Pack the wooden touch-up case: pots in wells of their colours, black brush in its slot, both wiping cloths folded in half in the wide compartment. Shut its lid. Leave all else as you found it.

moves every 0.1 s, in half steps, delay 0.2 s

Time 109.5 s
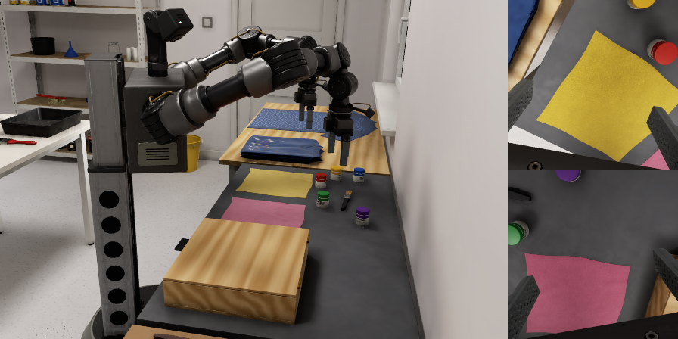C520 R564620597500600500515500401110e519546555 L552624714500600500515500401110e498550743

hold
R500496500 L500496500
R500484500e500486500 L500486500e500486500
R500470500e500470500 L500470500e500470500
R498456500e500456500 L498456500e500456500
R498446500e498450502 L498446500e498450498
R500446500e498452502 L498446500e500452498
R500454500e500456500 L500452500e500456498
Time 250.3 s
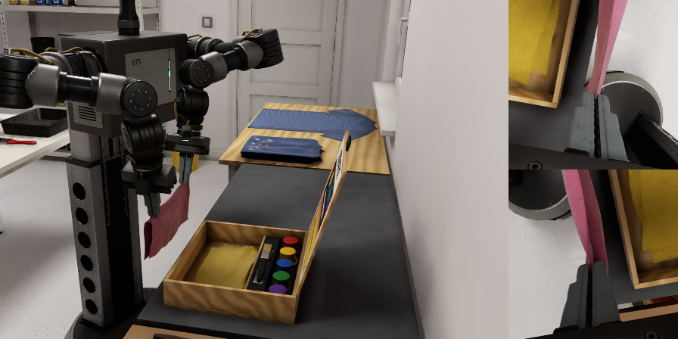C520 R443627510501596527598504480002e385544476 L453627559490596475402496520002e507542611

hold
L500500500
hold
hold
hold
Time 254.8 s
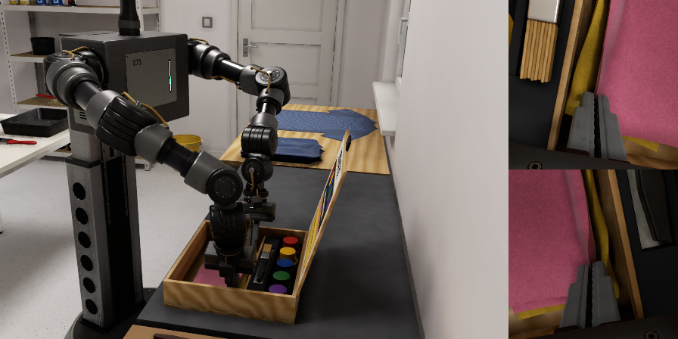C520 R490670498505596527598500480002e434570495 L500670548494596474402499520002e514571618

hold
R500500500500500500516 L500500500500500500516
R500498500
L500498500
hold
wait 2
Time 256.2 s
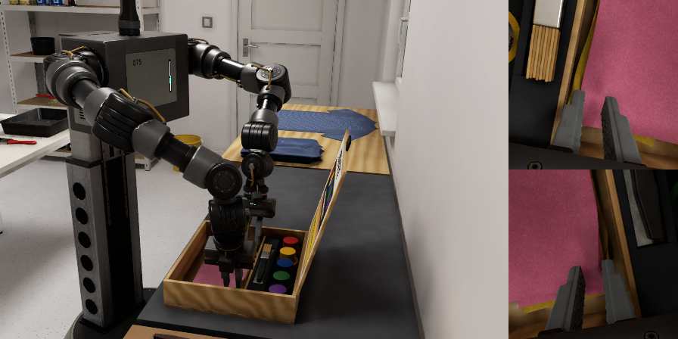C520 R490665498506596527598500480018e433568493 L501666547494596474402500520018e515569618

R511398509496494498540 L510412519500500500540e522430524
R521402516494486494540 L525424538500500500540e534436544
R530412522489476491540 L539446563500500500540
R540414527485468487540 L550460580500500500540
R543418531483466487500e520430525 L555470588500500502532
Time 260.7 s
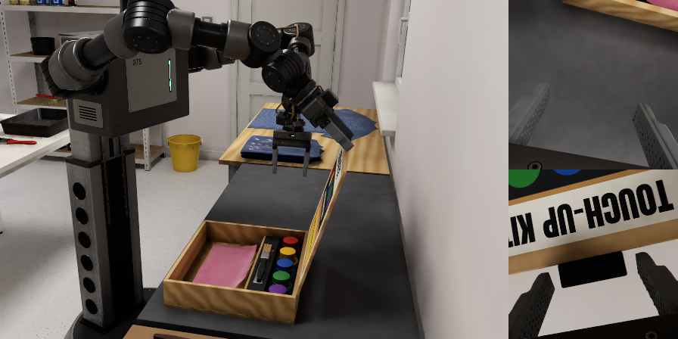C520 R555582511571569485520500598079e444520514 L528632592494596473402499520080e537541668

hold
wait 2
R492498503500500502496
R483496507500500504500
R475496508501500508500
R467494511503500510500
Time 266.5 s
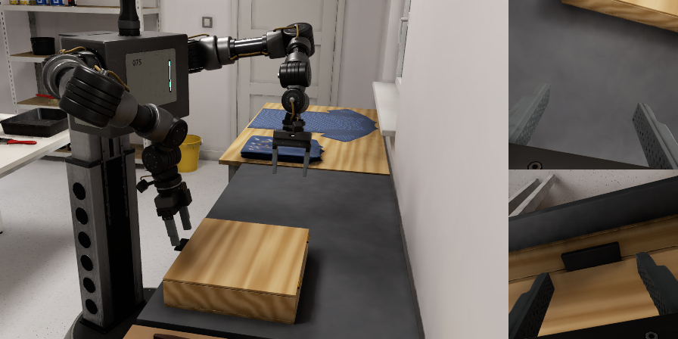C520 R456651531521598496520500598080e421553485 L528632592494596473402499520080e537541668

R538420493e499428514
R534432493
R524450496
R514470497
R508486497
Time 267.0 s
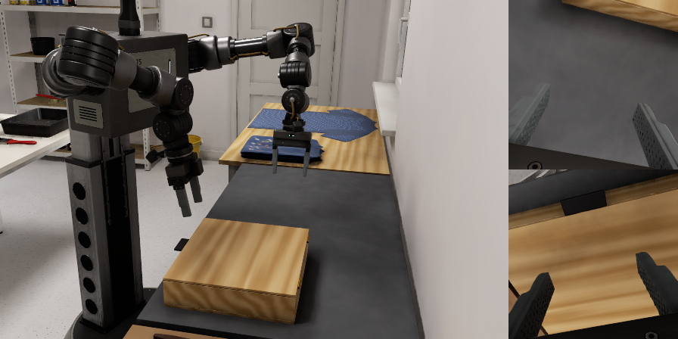C520 R463632529521598496520500598080e420535488 L528632593494596473402499520080e537541668

hold
hold
hold
hold
hold
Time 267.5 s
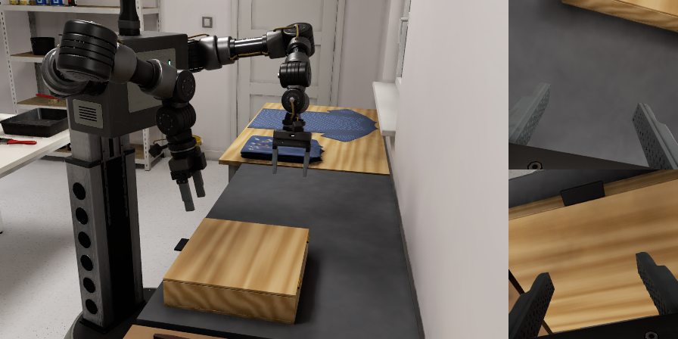C520 R465628529521598496520500598080e419532488 L528632592494596473402499520080e537541668

hold
hold
hold
hold
hold
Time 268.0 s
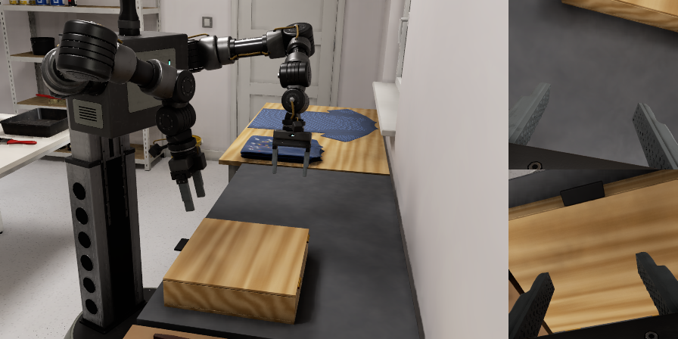C520 R465628529521598496520500598080e419532488 L528632592494596473402499520080e537541668

R500498500
done
